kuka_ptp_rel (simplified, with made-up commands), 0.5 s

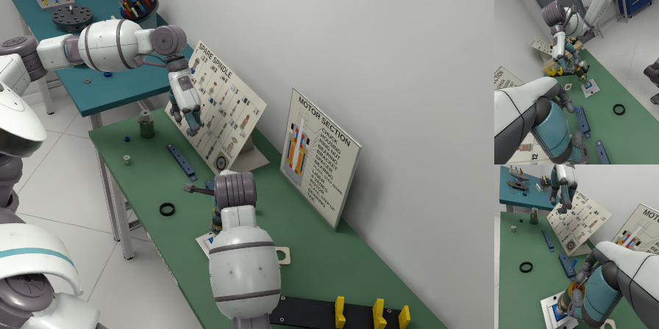R joints 75 39 -43 127 62 -81 25, 593 -18 171, -10 14 -98, 71 70 2, 6, tips 24 38 134, 27 73 136, 9 55 79. L joints 93 64 -53 108 109 -79 -46, 636 264 220, -1 0 -100, -5 100 0, 26, tips 24 -26 133, 25 -90 136, 8 -55 93. Torso joints 391. Base. Camera 162 -707 1143, 42 57 -70, 84 -54 7

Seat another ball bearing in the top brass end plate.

R: PTP_REL {A1 0.13, A2 -0.04, A3 0.01, A4 0.08, A5 0.03, A6 -0.14, A7 0.12}
R: SET_thumb({thumb_x -0.6, thumb_y -6.5, thumb_z 2.1})
R: SET_index({index_x -0.9, index_y 6.7, index_z 2.5})
L: PTP_REL {A1 0.02, A2 3.54, A3 2.04, A4 -0.30, A5 1.32, A6 0.40, A7 2.02}
L: GRIP(18.7)
L: SET_thumb({thumb_x 0.0, thumb_y -5.0, thumb_z 0.0})
L: SET_index({index_x 1.0, index_y 6.0, index_z -0.9})
